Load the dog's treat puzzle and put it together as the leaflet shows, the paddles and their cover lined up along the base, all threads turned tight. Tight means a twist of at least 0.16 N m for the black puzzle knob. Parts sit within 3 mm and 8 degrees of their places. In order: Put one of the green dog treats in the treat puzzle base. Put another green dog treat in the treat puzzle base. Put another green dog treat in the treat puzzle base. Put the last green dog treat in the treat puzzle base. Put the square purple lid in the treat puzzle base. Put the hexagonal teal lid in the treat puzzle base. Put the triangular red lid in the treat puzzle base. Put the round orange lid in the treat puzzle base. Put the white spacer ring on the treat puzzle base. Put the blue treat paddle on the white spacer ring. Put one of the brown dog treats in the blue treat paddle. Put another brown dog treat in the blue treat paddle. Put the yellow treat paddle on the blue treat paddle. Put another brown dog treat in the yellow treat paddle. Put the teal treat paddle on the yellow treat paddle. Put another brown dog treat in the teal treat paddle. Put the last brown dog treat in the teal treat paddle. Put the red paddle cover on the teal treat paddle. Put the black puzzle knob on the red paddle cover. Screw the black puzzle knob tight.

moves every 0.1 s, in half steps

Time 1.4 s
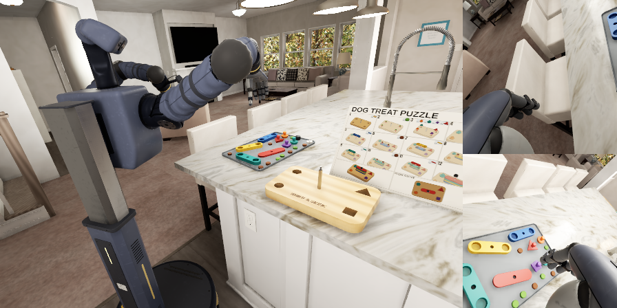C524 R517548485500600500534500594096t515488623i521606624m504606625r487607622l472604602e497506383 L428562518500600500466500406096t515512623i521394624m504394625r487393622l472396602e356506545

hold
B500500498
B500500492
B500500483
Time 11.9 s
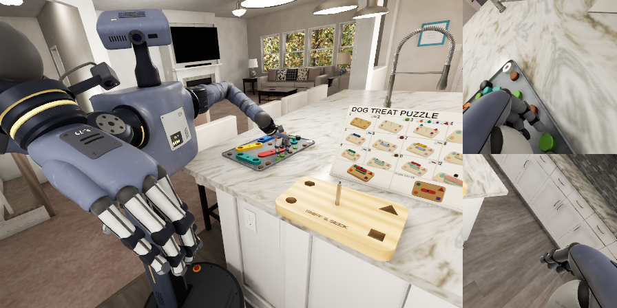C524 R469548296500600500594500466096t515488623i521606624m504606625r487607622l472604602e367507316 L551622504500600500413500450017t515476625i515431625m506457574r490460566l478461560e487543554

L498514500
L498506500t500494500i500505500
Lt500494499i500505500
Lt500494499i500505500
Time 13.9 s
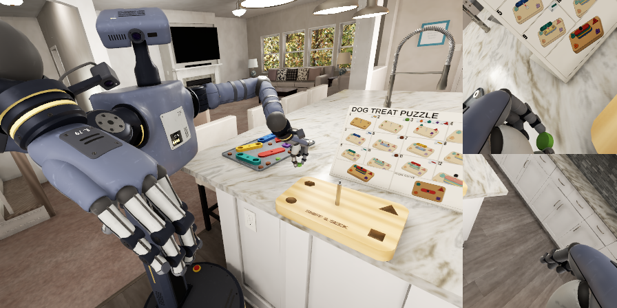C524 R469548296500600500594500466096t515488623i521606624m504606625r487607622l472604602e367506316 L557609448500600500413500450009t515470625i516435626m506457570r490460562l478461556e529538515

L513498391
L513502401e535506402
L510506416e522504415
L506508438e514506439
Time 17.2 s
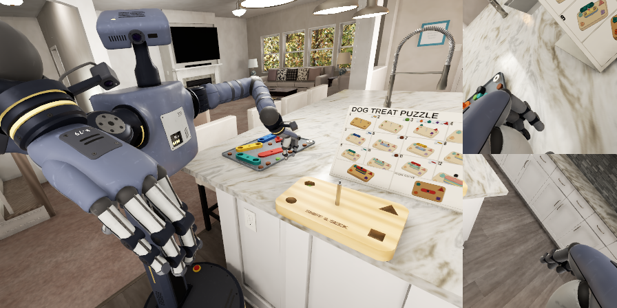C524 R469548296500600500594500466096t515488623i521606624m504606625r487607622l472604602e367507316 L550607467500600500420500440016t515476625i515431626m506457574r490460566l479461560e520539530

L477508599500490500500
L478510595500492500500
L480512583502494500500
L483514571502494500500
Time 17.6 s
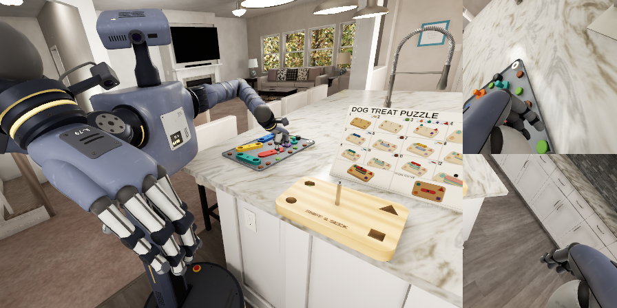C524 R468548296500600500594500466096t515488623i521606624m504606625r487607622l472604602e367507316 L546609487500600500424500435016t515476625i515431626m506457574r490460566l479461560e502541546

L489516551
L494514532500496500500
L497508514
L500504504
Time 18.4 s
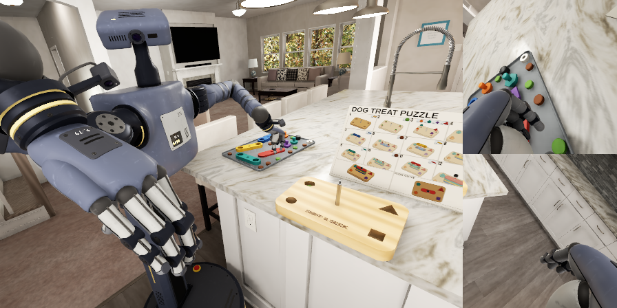C524 R468548296500600500594500466096t515488623i521606624m504606625r487607622l472604602e367507316 L544613495500600500426500433016t515475625i515431626m506457574r490460566l479461560e495543550

L500538500
L502540500
L502534500
L498526500t500495500i500505500
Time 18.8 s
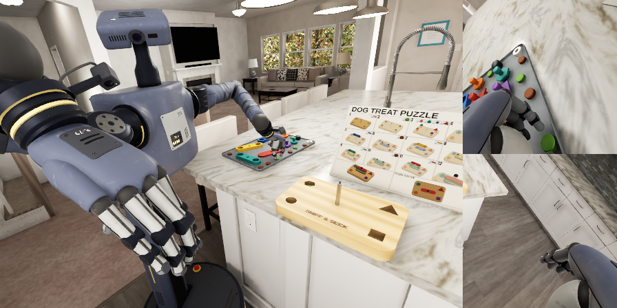C524 R469548296500600500594500466096t515488623i521606624m504606625r487607622l472604602e367507316 L544621495500600500426500433016t515475625i515431626m506457574r490460566l479461560e497544549

L498514500t500494500i500506500
L500506500t500494500i500506500
Lt500495500i500507500
Lt500497499i500505499
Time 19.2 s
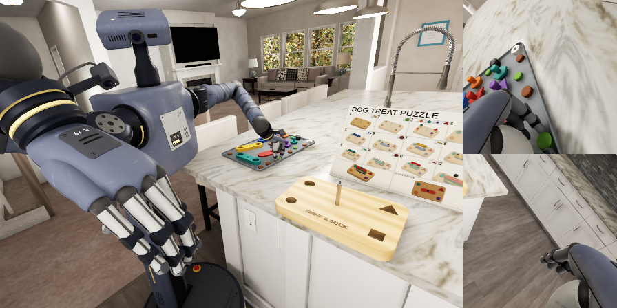C524 R468548296500600500594500466096t515488623i521606624m504606625r487607622l472604602e367507316 L544622495500600500426500433010t515471625i515434626m506457574r490460566l479461560e498544548

Li501506498m500500498r500499498l500500498
Lt500497499m500500497r500500497
L498500500t500496499i501504499l500500497
L498490500m500500497r500500498
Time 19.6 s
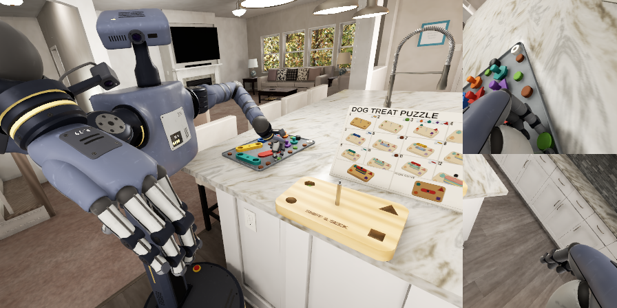C524 R469548296500600500594500466096t515488623i521606624m504606625r487607622l472604602e367507316 L544622495500600500426500433010t515471625i515436626m507457572r490460564l478461558e498544548

L498478496
L499462484500504500500e504488498
L498454468500506500500
L496454442500510500500
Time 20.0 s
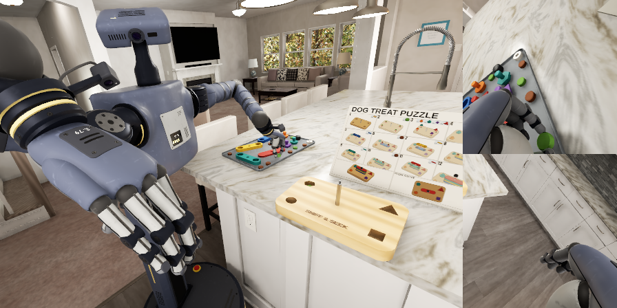C524 R468548296500600500594500466096t515488623i521606624m504606625r487607622l472604602e367506316 L544615492500600500424500435010t515471625i515436626m507457570r490460562l478461556e499542548

L495460420500514500500t501496499m500500499r500499499l501499499
Re500500502 L496468404500516500500e580484441
L495476397500516500500e587478424
L493482395502518500500
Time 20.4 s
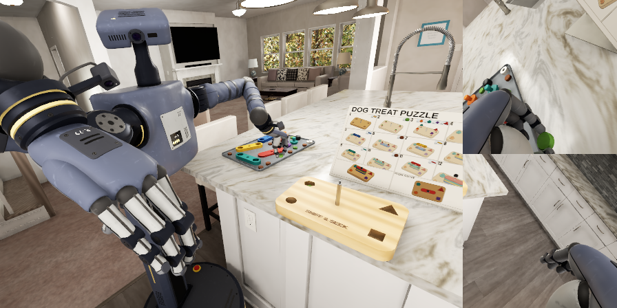C524 R469548296500600500594500466096t515488623i521606624m504606625r487607622l472604602e367506316 L543608472500600500417500444010t515471624i515436626m507457569r491459562l479460556e514539535

L493486393500518502500
L493492393500518502500
L493496395500518500500e561492402
L491500395498518500500
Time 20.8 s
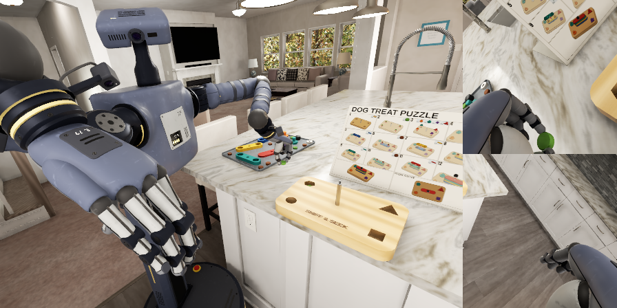C524 R469548296500600500594500466096t515488623i521606624m504606625r487607622l472604602e367506316 L541606449500600501410500456010t515471624i515436626m507457569r491459562l479460556e530538514

L493500393498518500500
L493502393500518500500
L493506395500518500500e527504402
L493508395498518500500e518504405
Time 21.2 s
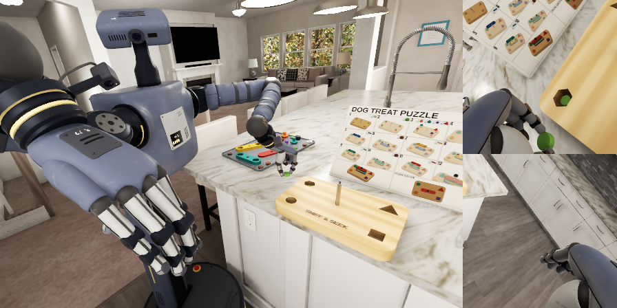C524 R469548296500600500594500466096t515488623i521606624m504606625r487607622l472604602e367506316 L539607426500600501405500468010t515471624i515436626m507457569r491459562l479460556e537539492

L493510397498518500500e512508411
L492512407498516500500e506510416
L493512423500514500500e501508430
L496514446500510500500e499508454
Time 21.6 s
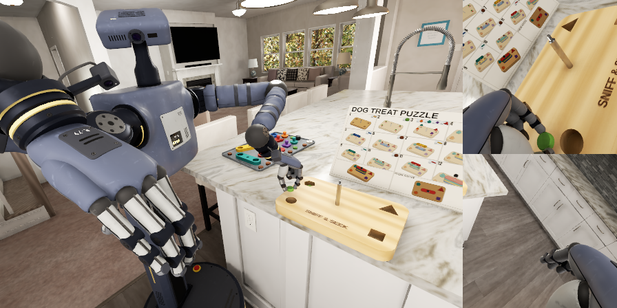C524 R469548295500600500594500466096t515488623i521606624m504606625r487607622l472604602e367506316 L537609406500600501402500480010t515471624i515436626m507457569r491459562l479460556e538541474

L498514464498508500500e498508470
L499508484
hold
L500500500
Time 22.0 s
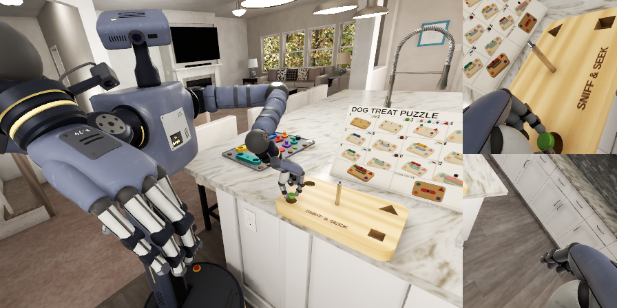C524 R469548296500600500594500466096t515488623i521606624m504606625r487607622l472604602e367506316 L537611401500600500401500483010t515471624i515436626m507457569r491459562l479460556e538542470

L500500500
L500502500
L500512502
L500520504t500497499i500503499
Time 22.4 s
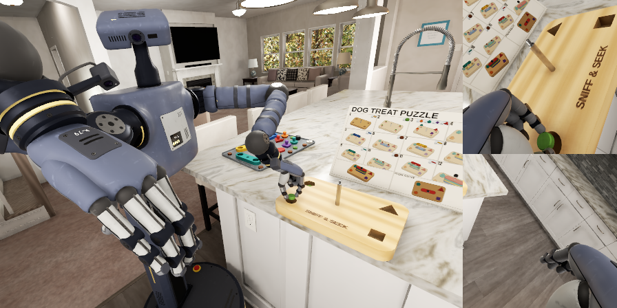C524 R468548295500600500594500466096t515488623i521606624m504606625r487607622l472604602e367506316 L537613401500600500401500483010t515471624i515436626m507457569r491459562l479460556e538542470

L500516504t500499500i500501500
Lt500501500i500499500
L500500500t500502500i500498500
Lt500503500i500496500
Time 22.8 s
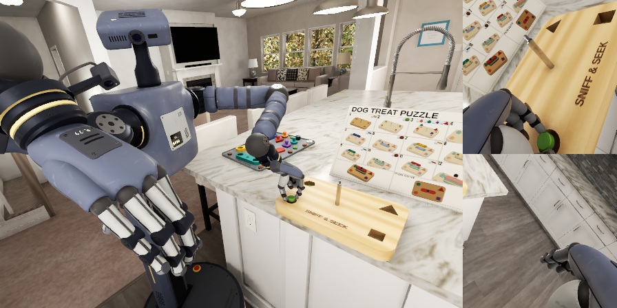C524 R469548296500600500594500466096t515488623i521606624m504606625r487607622l472604602e367506316 L537614401500600500401500483012t515473625i515434626m507457569r491459562l479460556e538544470

Lt500504500i500495500
L500500500m500500502r500500502l500500502
Ll500501502
L500498502m500500502r500501503l500501503
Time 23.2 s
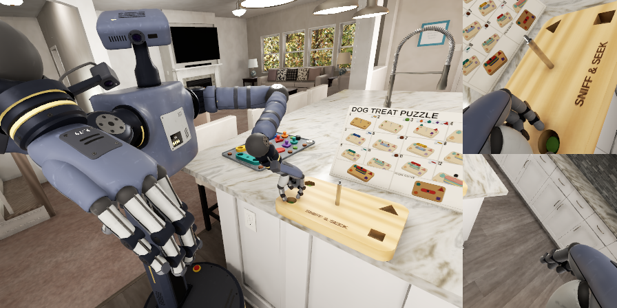C524 R469548296500600500594500466096t515488623i521606624m504606625r487607622l472604602e367506316 L537614401500600500401500483018t515476625i515429626m507457571r491459563l479460557e538544470

L502488506500498500500i500501500m500500502r499500502
L505476516m500500502l500500502
L511474541500494500500m500500502r500500501l500500501
L520478567500490500500m500500502
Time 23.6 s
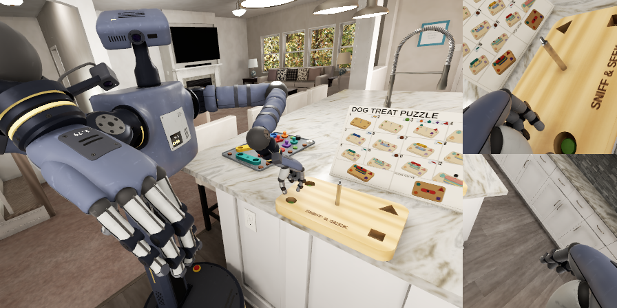C524 R468548295500600500594500466096t515488623i521606624m504606625r487607622l472604602e367506316 L539610407500600500402500480017t515476625i516430626m507457573r490459565l479461559e539542474

L524482588500486500500e497482582
L527486600500484500500e490478590
L529490604500482500500
L529492604502482500500
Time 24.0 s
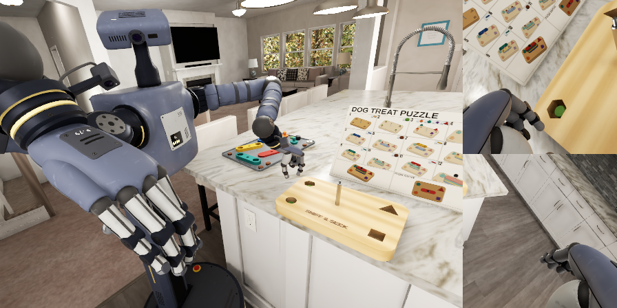C524 R469548296500600500594500466096t515488623i521606624m504606625r487607622l472604602e367506316 L545607429500600500405500468017t515476625i516430626m507457574r490460566l479461559e537538494

L529494606502484500500
L529498606500484500500e461492600
L529500606500482500500
L529498604502482500500
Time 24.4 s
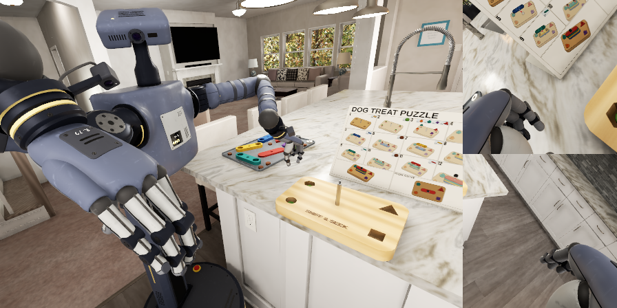C524 R469548296500600500594500466096t515488623i521606624m504606625r487607622l472604602e367506316 L552606452500600500410500456017t515476625i516430626m507457574r490460566l479461559e529537516

L529500604502484500500
L531500604500484500500
L531502606500482500500
L529502606500482500500e438502562
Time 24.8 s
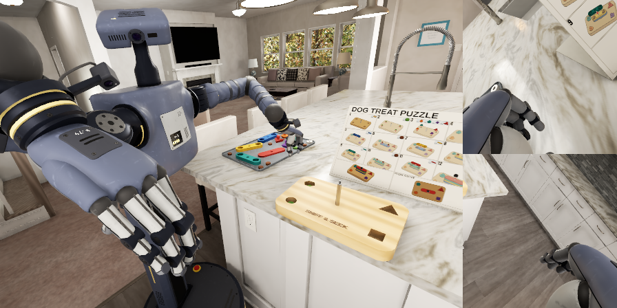C524 R469548296500600500594500466096t515488623i521606624m504606625r487607622l472604602e367506316 L558607475499600500417499445017t515476625i516430626m507457574r490460566l479461559e516539534

L527502604500484500500e438502554
L529502604502484498500e441506548
L529504604502482498500e445508540
L531506604500482500500
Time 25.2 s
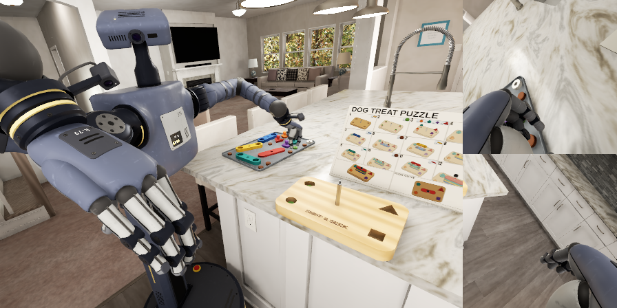C524 R469548296500600500594500466096t515488623i521606624m504606625r487607622l472604602e367506316 L565607498500600500424500435017t515476625i516430626m507457574r490460566l479461559e503540545

L529508604500484500500
L527510602500484500500
L526510594500484498500
L523510580502486498500
